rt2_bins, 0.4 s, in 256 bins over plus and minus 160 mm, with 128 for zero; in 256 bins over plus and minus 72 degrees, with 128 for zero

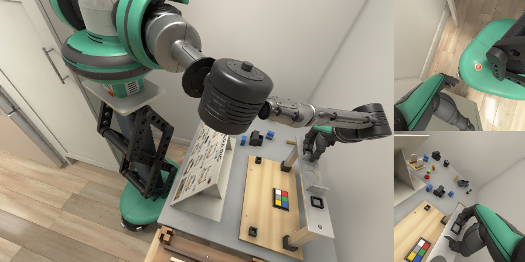R 211 -663 1028, -11 -7 -99, 89 44 -13, 43, tips 17 16 125, 23 74 126, 6 74 125, -10 43 56, -22 42 51. L 70 270 516, -64 5 -76, -74 23 64, 96, tips 15 12 123, 21 -106 124, 4 -106 125, -13 -107 122, -28 -104 102. Base. Camera -311 -604 1484, 54 44 -72, 65 -76 3

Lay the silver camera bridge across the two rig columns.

0 128 128 125 128 128 128 182 128 128 128 128 128 128 128 128 128 128 128 128 128 128 128 128 128 128 128 128 128 0 128 128 128 128 128 128 128 128 128 128 128 128 128 128 128 128 128 128
